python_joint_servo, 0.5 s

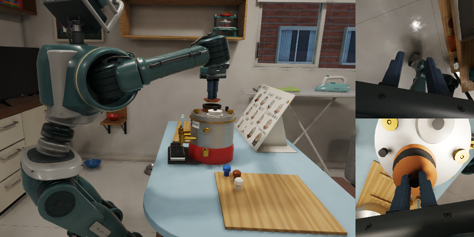R joints 108 26 -97 77 -75 95 -43, 529 -132 259, 0 -1 -100, -100 -6 0, 15. L joints 86 78 -77 107 92 -99 -130, 402 401 192, 0 0 -100, 35 -94 0, 34. Torso joints 337. Base. Camera -229 -949 428, 56 79 -24, 82 -58 2
right.servo_j([1.879, 0.460, -1.685, 1.346, -1.313, 1.658, -0.748])
right.gripper.move(0.015)
left.servo_j([1.507, 1.363, -1.343, 1.871, 1.610, -1.729, -2.273])
left.gripper.move(0.034)
torso.move(0.337)
base.move(0.000, 0.000, 0.000)

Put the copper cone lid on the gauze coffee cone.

right.servo_j([1.854, 0.468, -1.694, 1.363, -1.331, 1.632, -0.744])
right.gripper.move(0.012)
